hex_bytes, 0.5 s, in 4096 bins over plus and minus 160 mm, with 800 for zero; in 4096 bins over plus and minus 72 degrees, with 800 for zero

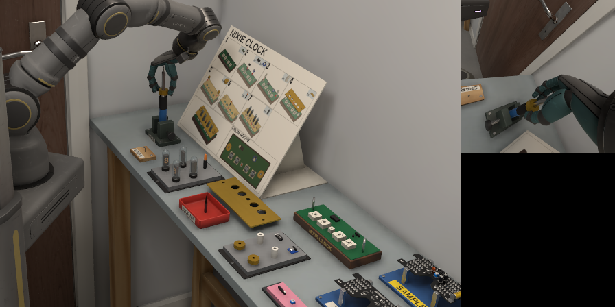R -126 721 1723, 0 100 0, -86 0 50, 29, tips 13 18 105, 20 60 105, 6 60 105. Camera 1659, 3 46 89, 100 -6 0

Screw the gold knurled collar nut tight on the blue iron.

8007F97FB801806431A3F800800800800800800800800800
